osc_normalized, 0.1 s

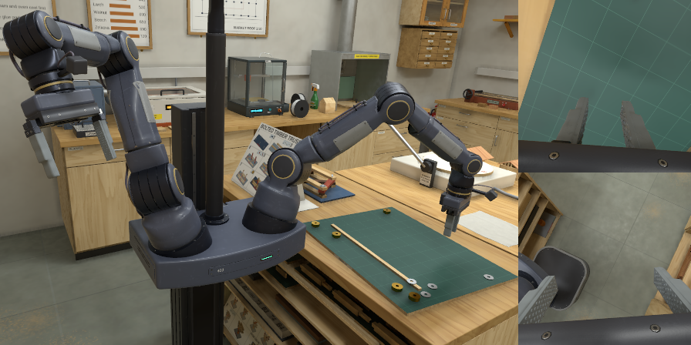R 255 -389 441, 35 20 -91, 50 -86 0, 110. L 327 644 104, -1 0 -100, 27 -96 0, 36. Base. Camera 998 -489 675, -80 50 -33, 52 86 4

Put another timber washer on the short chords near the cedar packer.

[0.002, 0.000, -0.001, 0.000, 0.000, 0.000, -1.00, 0.167, 0.014, 0.003, 0.000, 0.000, 0.000, 0.34, 0.000, 0.000, 0.000]
